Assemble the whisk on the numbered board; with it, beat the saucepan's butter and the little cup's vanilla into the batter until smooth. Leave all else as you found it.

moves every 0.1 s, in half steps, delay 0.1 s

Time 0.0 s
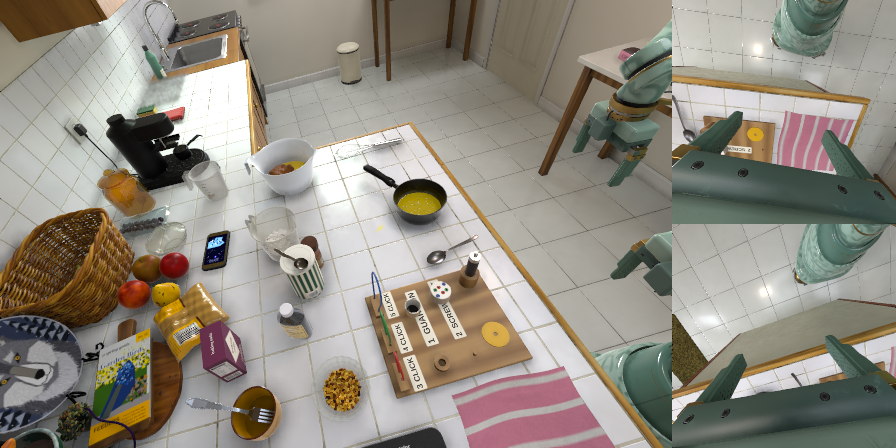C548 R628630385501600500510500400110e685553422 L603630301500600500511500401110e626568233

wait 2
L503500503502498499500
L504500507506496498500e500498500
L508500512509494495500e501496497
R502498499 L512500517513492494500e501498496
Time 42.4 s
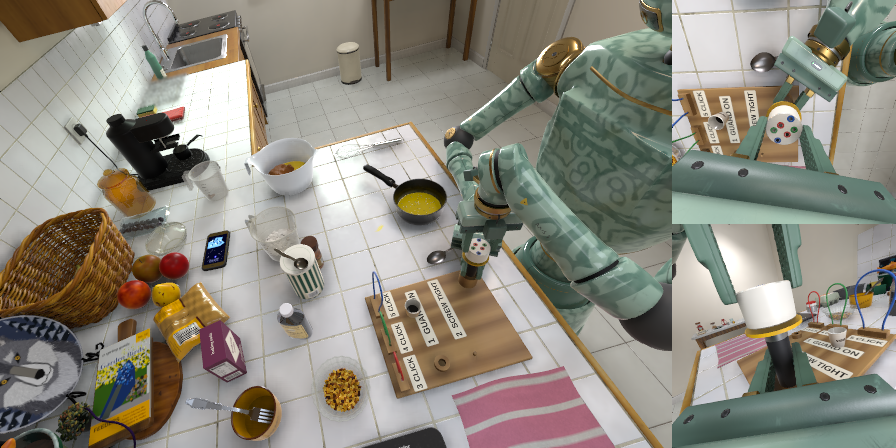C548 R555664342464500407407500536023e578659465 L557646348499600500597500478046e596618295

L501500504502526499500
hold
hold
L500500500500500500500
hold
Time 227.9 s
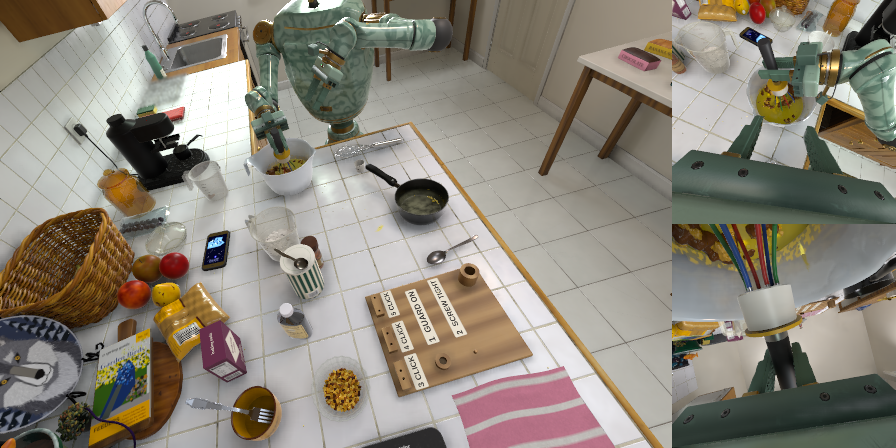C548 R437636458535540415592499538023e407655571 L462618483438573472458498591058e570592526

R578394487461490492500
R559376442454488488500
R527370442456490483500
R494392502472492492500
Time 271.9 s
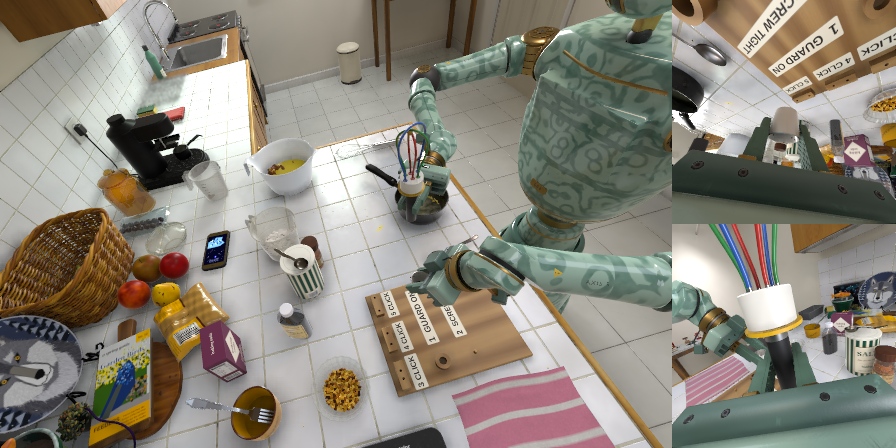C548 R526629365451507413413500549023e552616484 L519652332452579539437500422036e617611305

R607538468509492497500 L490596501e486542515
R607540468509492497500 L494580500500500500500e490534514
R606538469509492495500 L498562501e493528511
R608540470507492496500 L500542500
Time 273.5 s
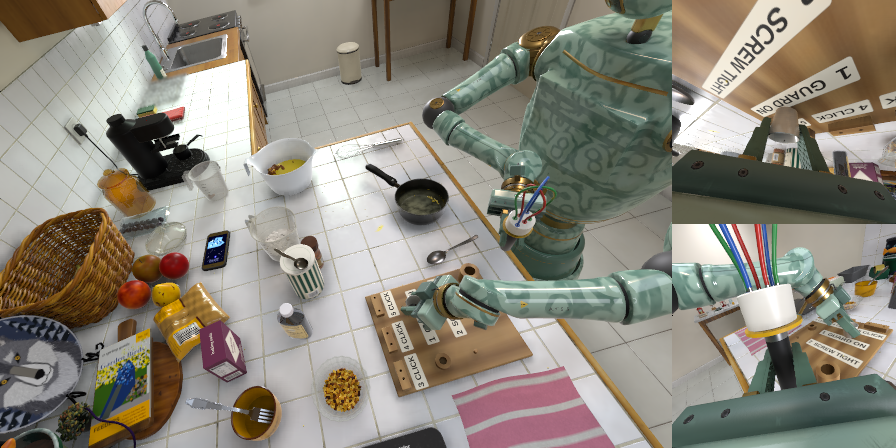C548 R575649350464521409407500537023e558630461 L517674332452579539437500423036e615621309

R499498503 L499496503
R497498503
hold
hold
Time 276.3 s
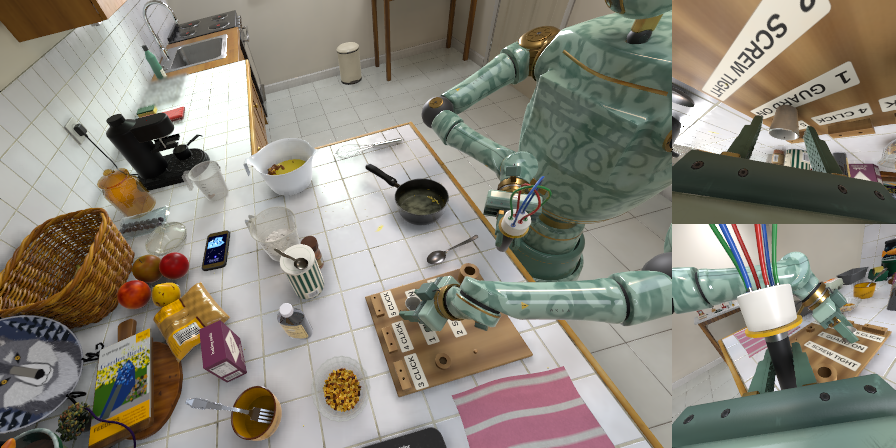C548 R571648349464518409407500537023e558630463 L519673331452579539437500423058e616620307

R436500486484500508500 L533450480511488494500
R434502484484500508500 L541456484521474489500
R442506486485502505500 L547470490533458480500
R461514492489502504500 L551484496547444471500
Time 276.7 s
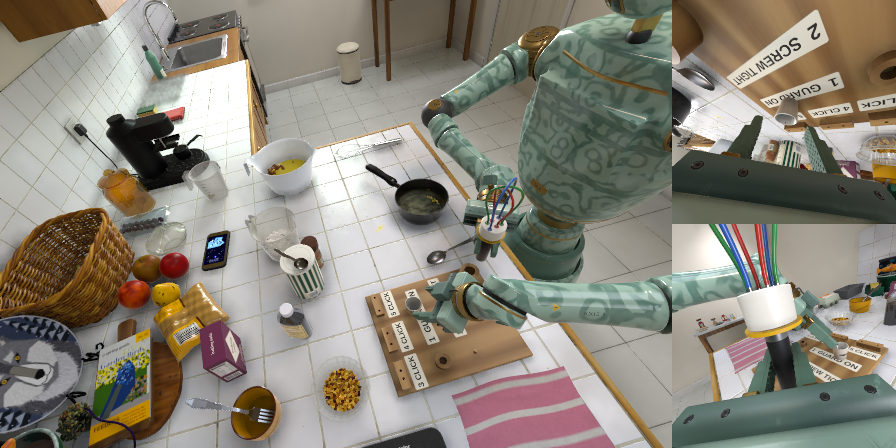C548 R558649346463506407407500537023e559634465 L527664328451577541452516414058e625616300

R480514496492500503500 L554492499555436469500
R494512500 L555494501559432468500e564488470
R500508500 L555496501558432466500e561484473
L555496501559432463500
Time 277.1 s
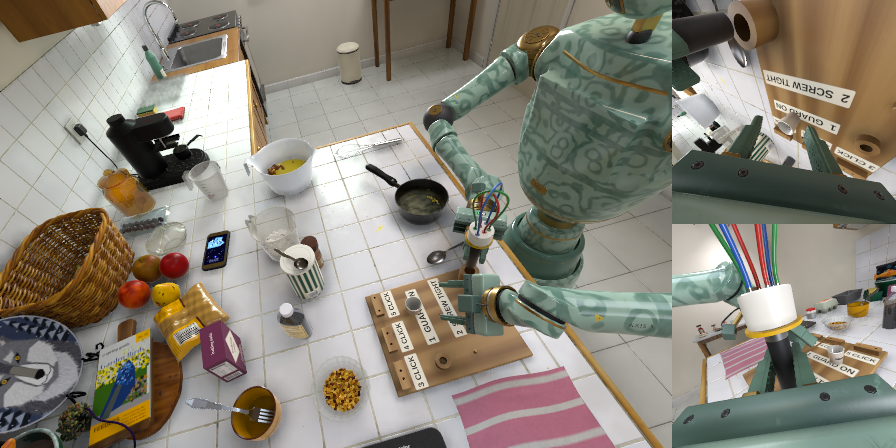C548 R555652345463502407407500537023e560637465 L538663327447571547503557418058e638614294

L556496502561434461500
L556494502563438460500
L554490505563440460500
R501498502 L553488508564440459500
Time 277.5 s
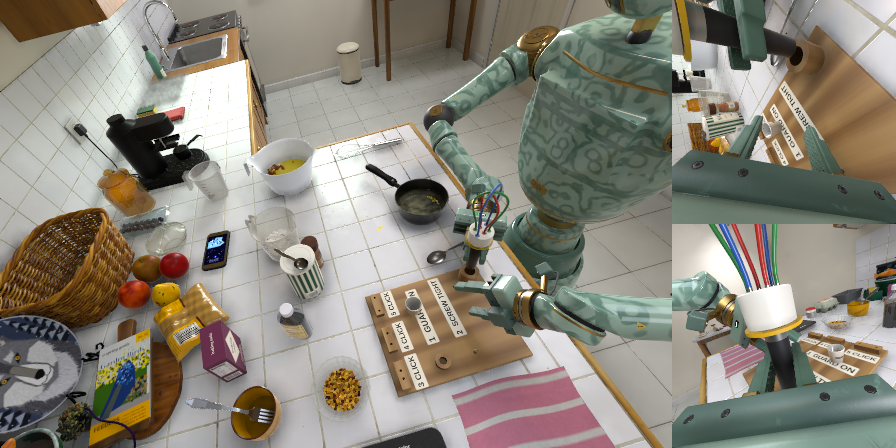C548 R555652345463502407407500537023e560637465 L549662328444564552553576463058e650612290

L551482513566442457500
L551480514565444455500
L551482514565446455500
L552486516567448454500
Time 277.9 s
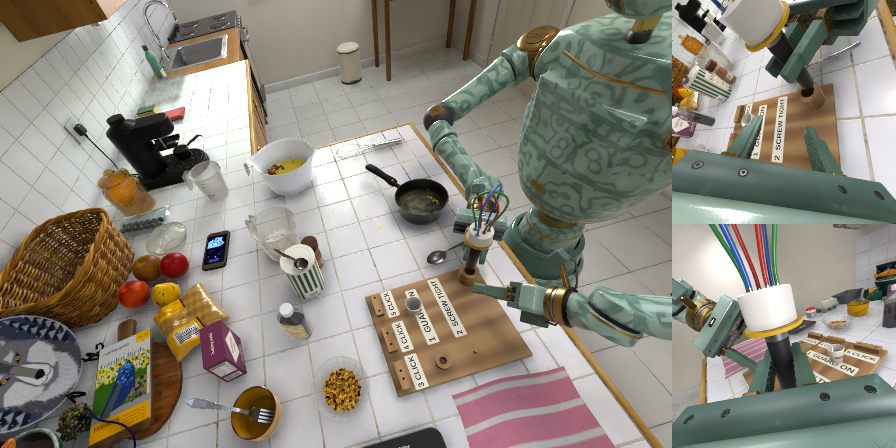C548 R555652345463502407407500537023e560637465 L560658330441557557578557524058e662610289

L550490517567452454500
L548494518563456456500
L541498516553462463500
L529500511537474473500
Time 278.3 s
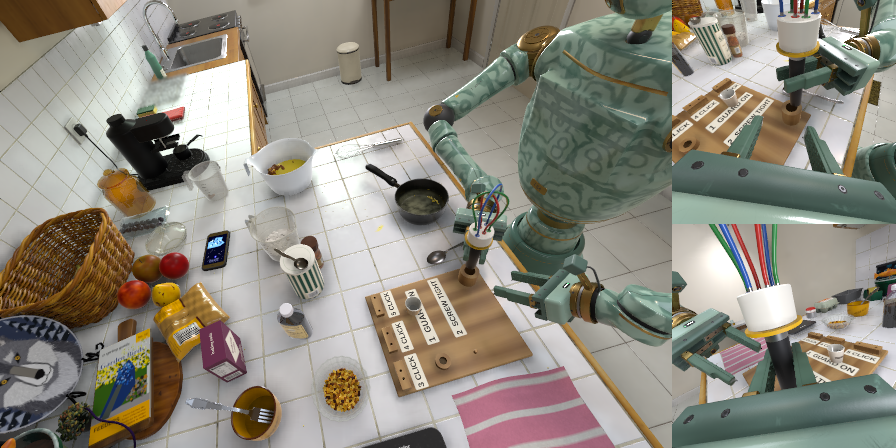C548 R555652345463502407407500537023e560637465 L570657333438550561574512566058e672609289

L517500507522486484500
hold
L501500502502498499500
L501498502500500500500
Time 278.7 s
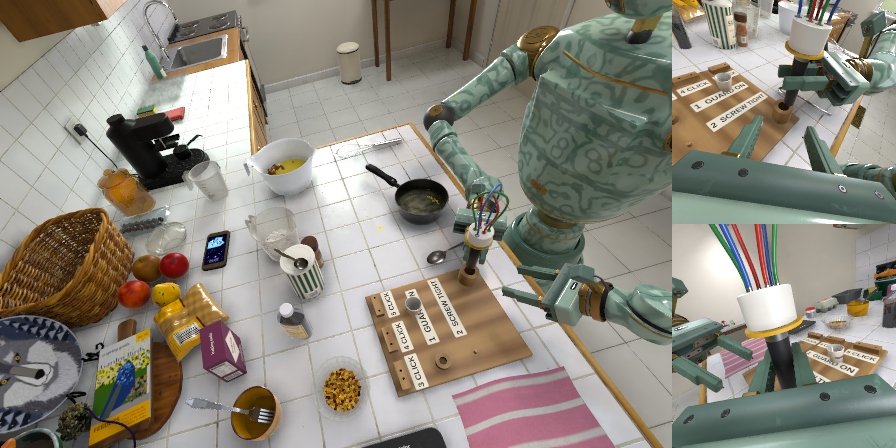C548 R555652345463502407407500537023e560637465 L572657334437548561570500572058e674609289

hold
hold
hold
R499498498
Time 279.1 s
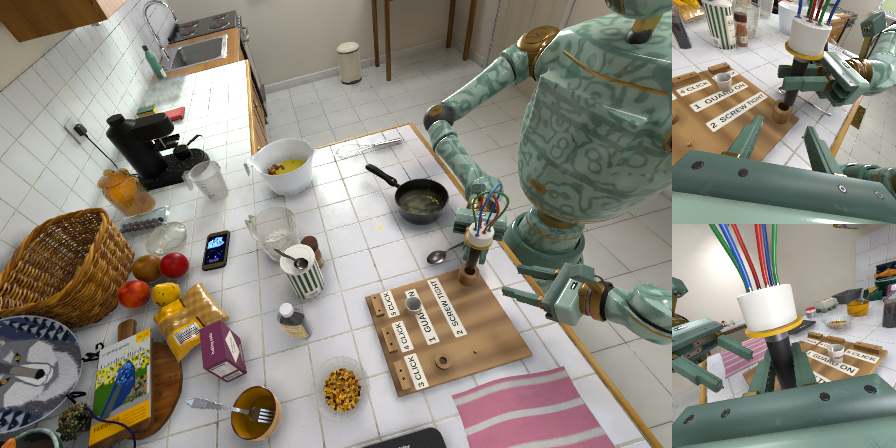C548 R555652345463502407407500537023e560637465 L572657334438548561570500571058e674609289

R500500494
R499502490
R499502490
R499502492
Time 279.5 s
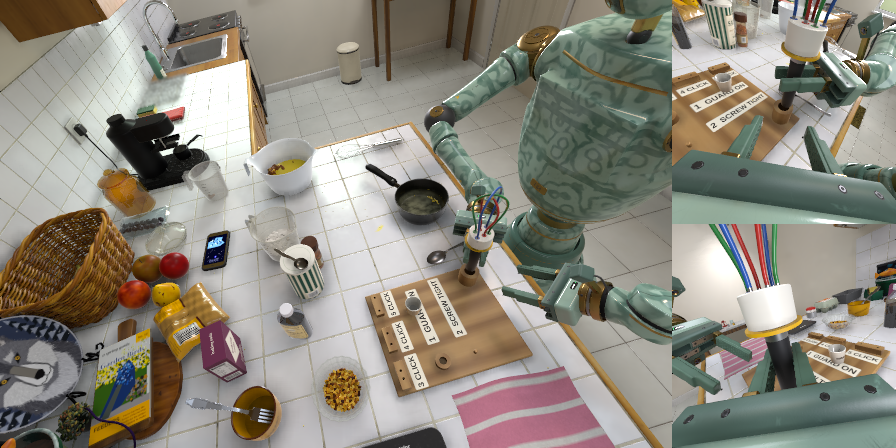C548 R554653343463502407407500537023e561637464 L572657334438548561570500571058e674609289

R499506496
R500510500
R501512502
R501510502
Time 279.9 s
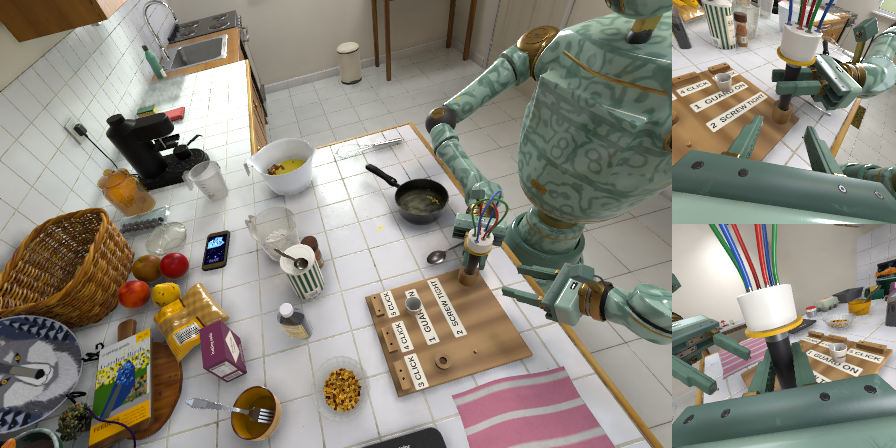C548 R554655343463502407407500537023e562639463 L572657334438548561570500571058e674609289

R503510501502500499500
R503510501
R500512500
R500512500
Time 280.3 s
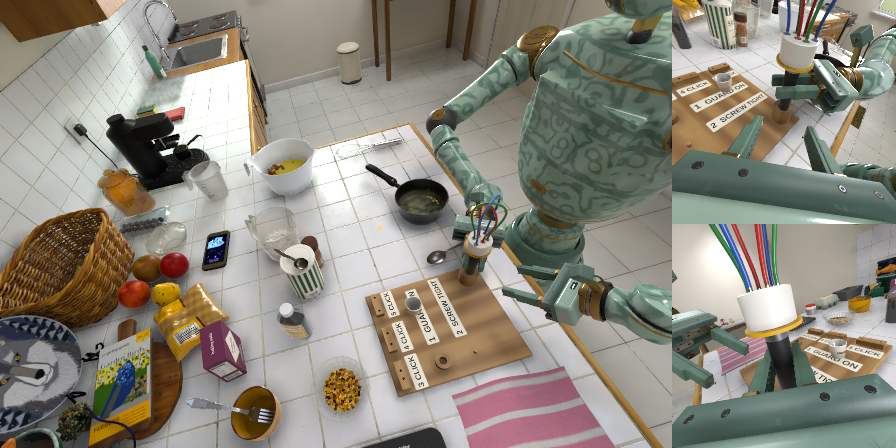C548 R554657343463503407407500537023e562640463 L572657334438548561570500571058e674609289

R501510502
R501510502
R501510502
R502510499
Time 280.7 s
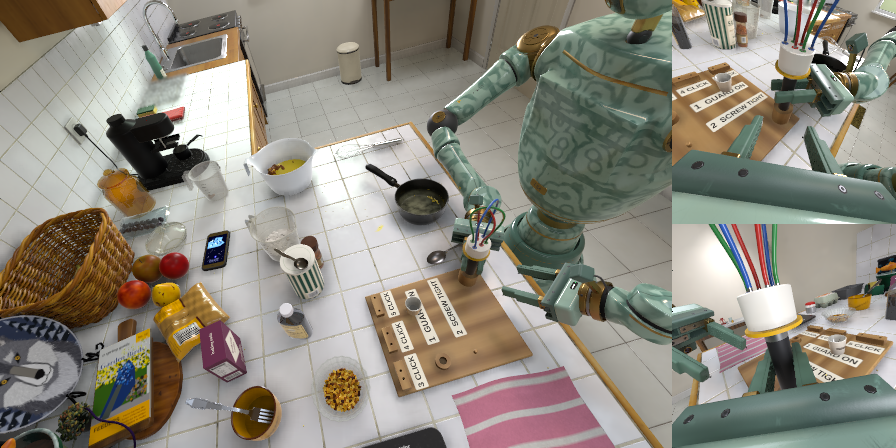C548 R554660343463503407407500537023e563642463 L572657334438548561570500571058e674609289

R502510499
R503510501
R501510502
R501512502
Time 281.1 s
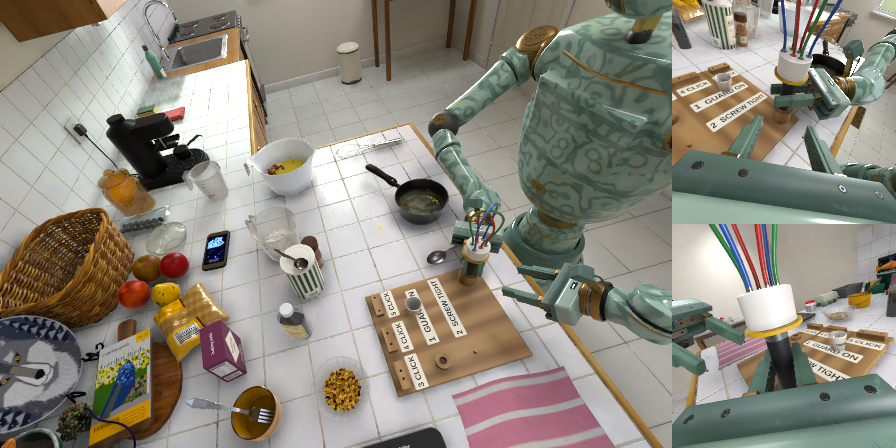C548 R554662343463503407407500537023e564643463 L572657334438548561570500571058e674609289

R500512500
R502508499
R501504502
R501500502
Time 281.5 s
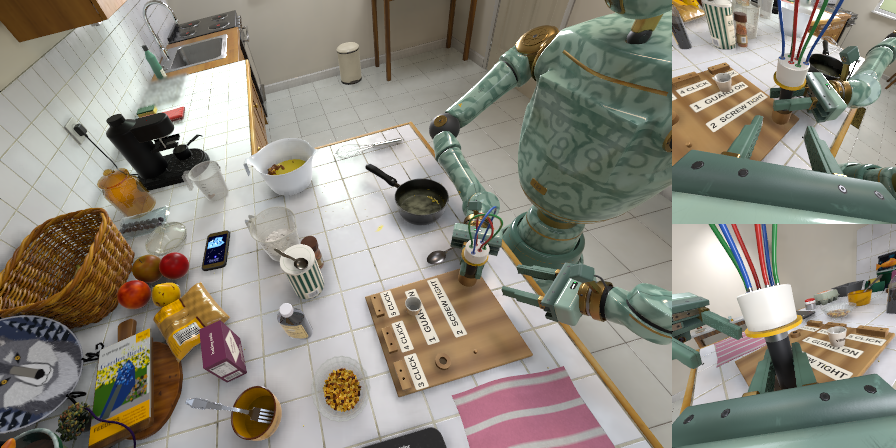C548 R554664343463503407407500537023e565644463 L572657334438548561570500571058e674609289

hold
hold
R500500500500500500532
hold
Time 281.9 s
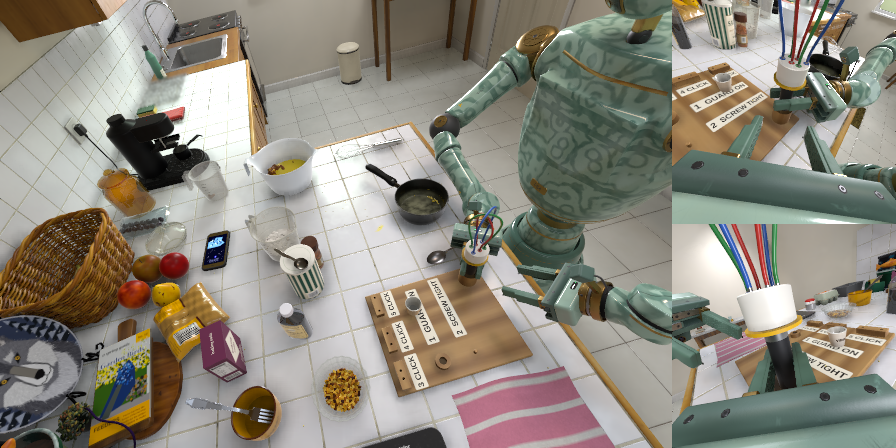C548 R554664343463503407407500537031e565645463 L572657334438548561570500571058e674609289

hold
hold
R502498506
R508498516
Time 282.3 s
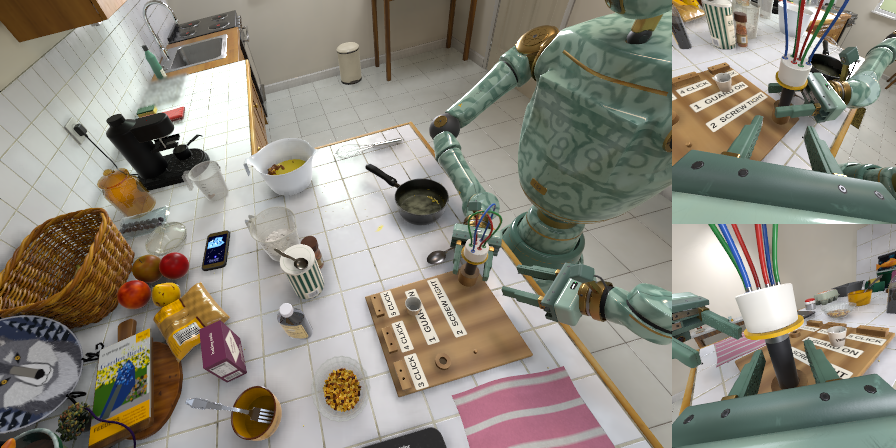C548 R554664343463503407407500537055e565645463 L572657334438548561570500571058e674609289

R513498534e490496527
R520496552
R524490566
R526474565
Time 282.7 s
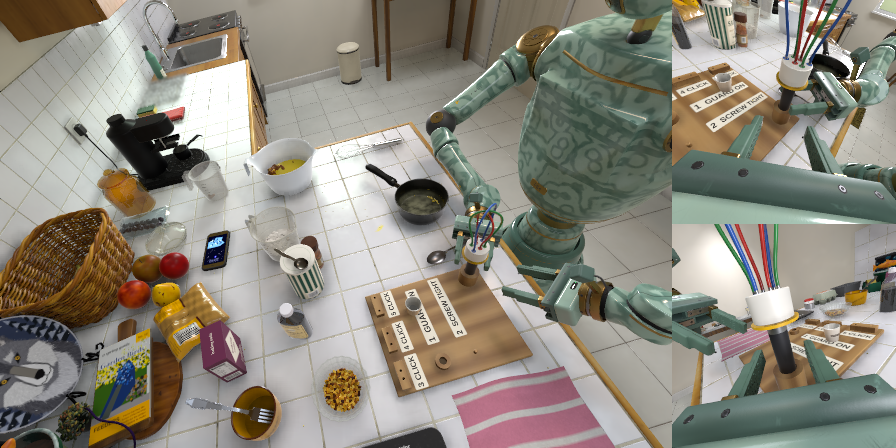C548 R558664353463503407407500537055e563644472 L572657334438548562570500571058e674609289

R523454556
R518432540
R511426526 L500500500
R507436515
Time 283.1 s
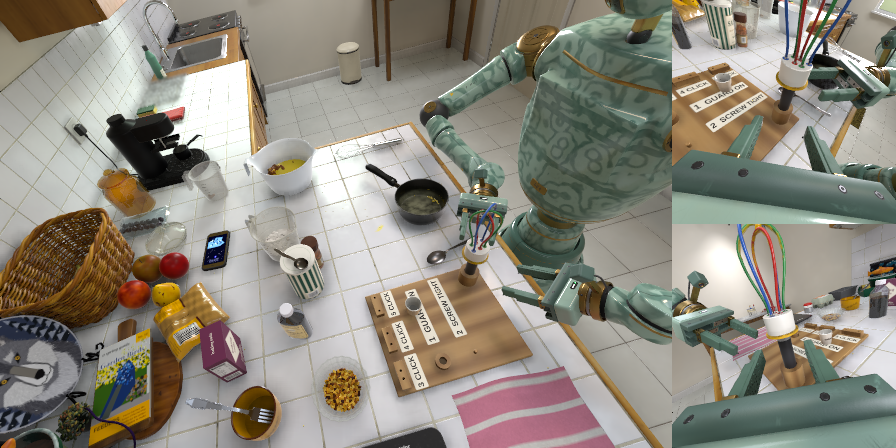C548 R562652362463503407407500537055e559639480 L572657334438548562570500571058e674609289

R504458507
R501480504
hold
hold
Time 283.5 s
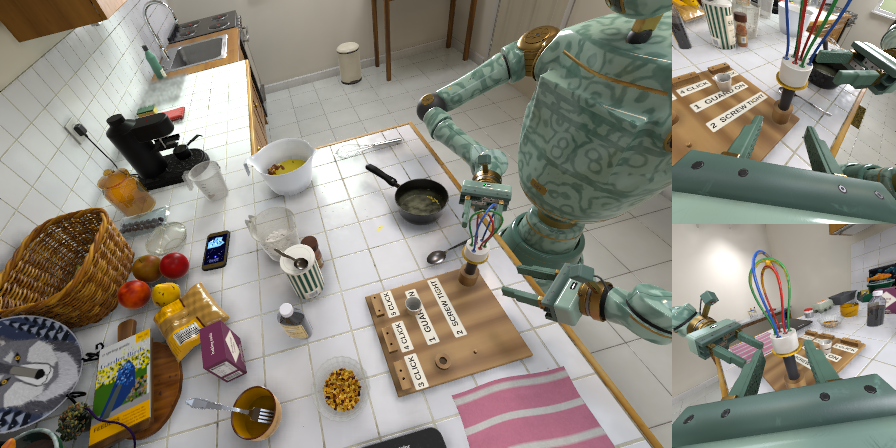C548 R562646363463503407407500537055e558636481 L572657334438548561570500571058e674609289

hold
hold
hold
hold
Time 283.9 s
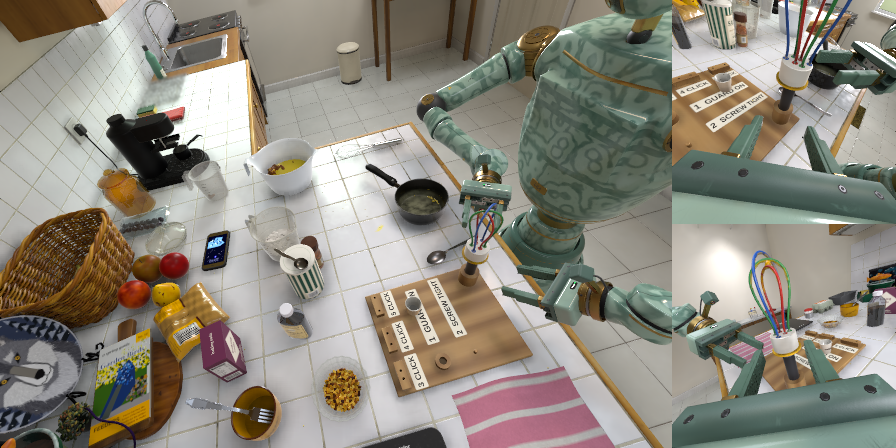C548 R562646363463503407407500537055e558636481 L572657334438548561570500571058e674609289

hold
hold
hold
hold
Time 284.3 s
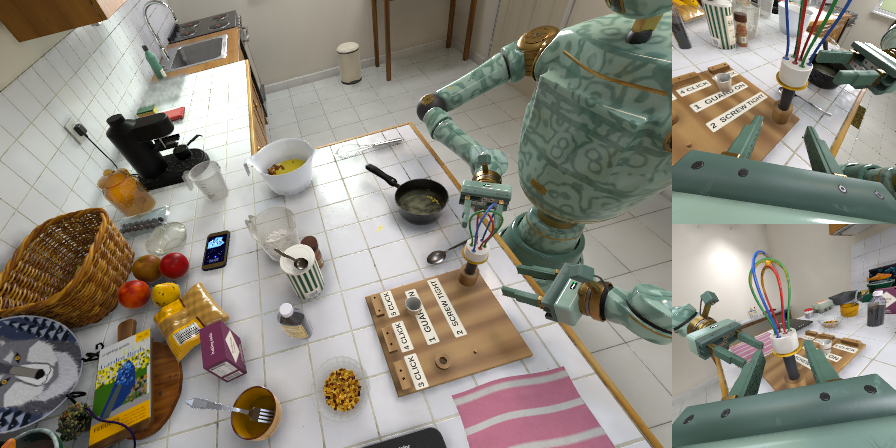C548 R562646363463503407407500537055e558636481 L572657334438548561570500571058e674609289

hold
hold
hold
hold
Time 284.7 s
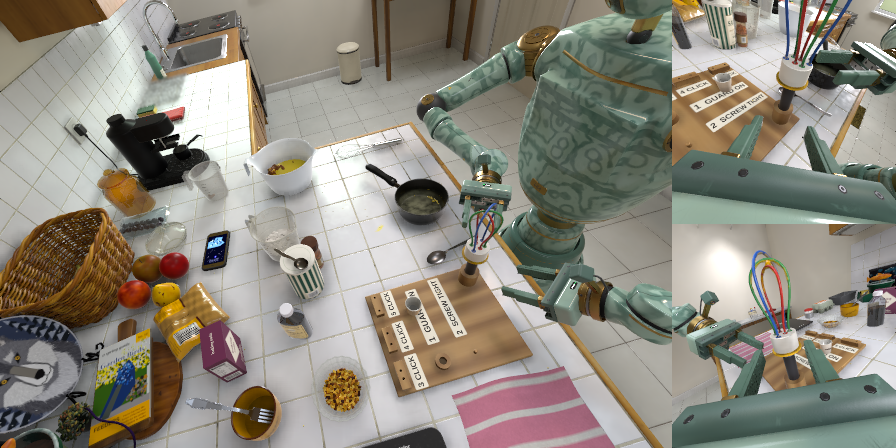C548 R562646363463503407407500537055e558636481 L572657334438548561570500571058e674609289

hold
hold
hold
hold
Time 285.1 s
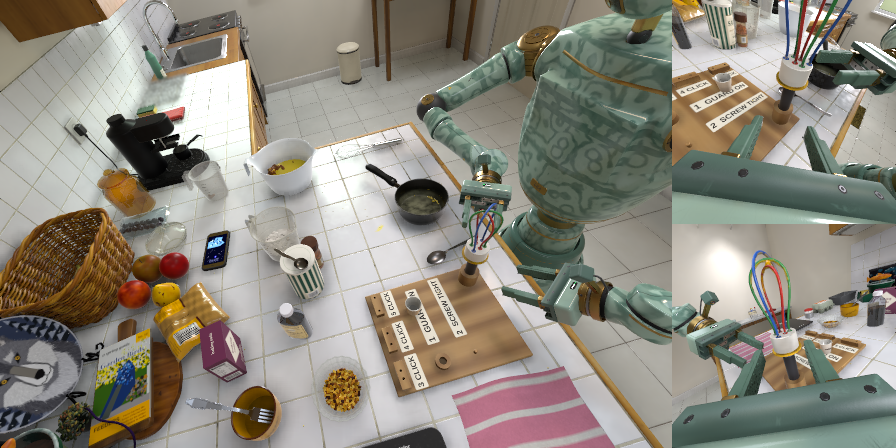C548 R562646363463503407407500537055e558636481 L572657334438548561570500571058e674609289

done
